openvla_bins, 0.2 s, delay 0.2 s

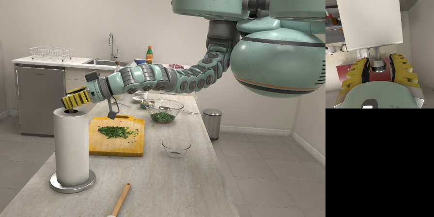R -275 -27 801, -95 31 -4, 14 30 -94, 43. Camera 504, 7 -95 -29

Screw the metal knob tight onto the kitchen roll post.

128 128 128 131 100 119 122
